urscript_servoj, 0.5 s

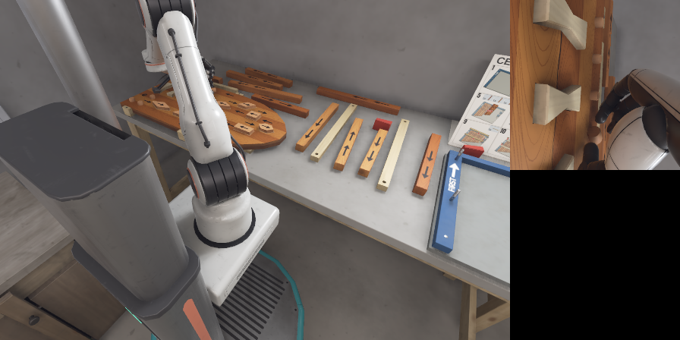R joints -61 26 100 -90 61 36, 538 432 904, 47 -56 -68, 77 64 0, 20, tips 24 38 154, 24 96 156, 9 62 105, -14 58 94, -30 55 85. Torso joints 421. Base. Camera -234 -299 1409, 60 41 -69, 55 -83 -1
servoj([-1.0647, 0.4562, 1.7494, -1.5697, 1.0732, 0.6338])
rq_move(217)
set_thumb([0.024, 0.038, 0.154])
set_index([0.024, 0.096, 0.156])
set_middle([0.009, 0.062, 0.105])
set_ring([-0.014, 0.058, 0.094])
set_little([-0.030, 0.055, 0.085])
set_torso([0.421])
set_base([0.000, 0.000, 0.0000])

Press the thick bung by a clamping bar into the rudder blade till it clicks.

rq_move(237)
set_thumb([0.024, 0.044, 0.155])
set_index([0.025, 0.086, 0.156])
set_middle([0.009, 0.062, 0.106])
set_little([-0.031, 0.056, 0.084])
